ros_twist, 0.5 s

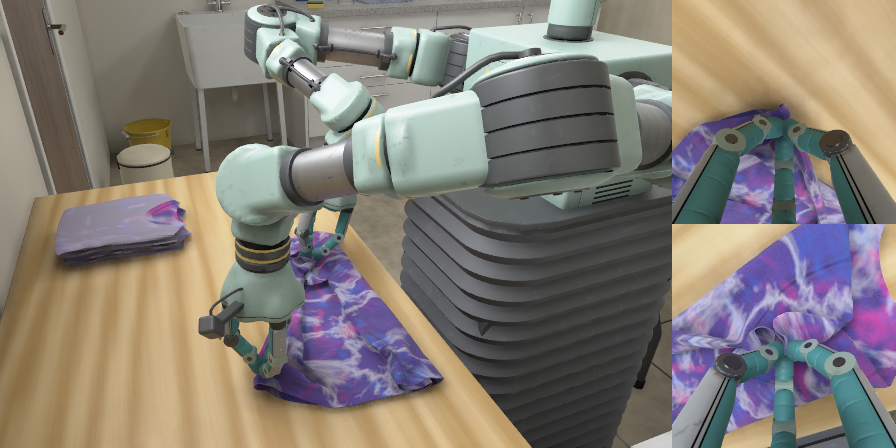R 404 -87 41, 31 0 -95, -82 -50 -27, 1, tips 0 -7 148, 8 5 148, -7 4 148. L 545 144 42, 7 0 -100, 94 -34 7, 0, tips 0 5 147, 6 -4 147, -10 -6 147. Base. Camera 637 631 509, -32 -81 -49, -93 36 0

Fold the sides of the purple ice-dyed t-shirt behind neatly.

right_twist: {linear: {x: 0.001, y: 0.008, z: 0.000}, angular: {x: 0.00, y: 0.00, z: 0.00}}
right_gripper: {position: 0.028}
right_thumb: {thumb_x: 0.000, thumb_y: 0.000, thumb_z: 0.000}
right_index: {index_x: 0.000, index_y: 0.000, index_z: 0.000}
right_middle: {middle_x: 0.000, middle_y: 0.000, middle_z: 0.000}
left_twist: {linear: {x: -0.034, y: 0.026, z: 0.025}, angular: {x: -0.05, y: -0.20, z: 0.39}}
left_gripper: {position: 0.026}
left_thumb: {thumb_x: 0.000, thumb_y: 0.000, thumb_z: 0.000}
left_index: {index_x: 0.000, index_y: 0.000, index_z: 0.000}
left_middle: {middle_x: 0.000, middle_y: 0.000, middle_z: 0.000}
cmd_vel: {linear: {x: 0.000, y: 0.000}, angular: {z: 0.000}}
